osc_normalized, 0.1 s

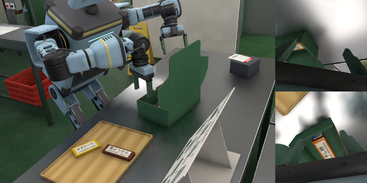R 537 -133 145, 0 1 -100, -96 27 0, 84. L 447 251 176, 36 -25 -90, 57 82 0, 110. Base. Camera 1227 -916 710, -59 65 -48, 76 64 -8

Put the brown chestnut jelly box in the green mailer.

[0.016, -0.172, -0.015, 0.003, 0.001, -0.192, -0.66, 0.000, 0.000, 0.000, 0.000, 0.000, 0.000, -1.00, 0.000, 0.000, 0.000]
